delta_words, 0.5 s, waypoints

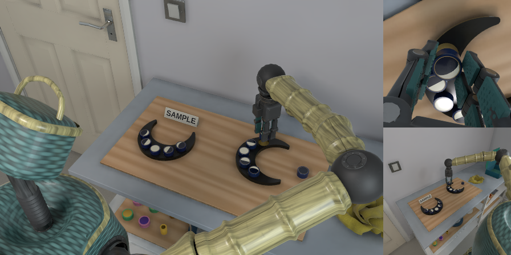R 215 1015 1033, 0 100 0, 38 0 -93, 34. Camera 1090, -3 69 72, 100 4 0

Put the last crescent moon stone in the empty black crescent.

R left 1 down 12 close 5
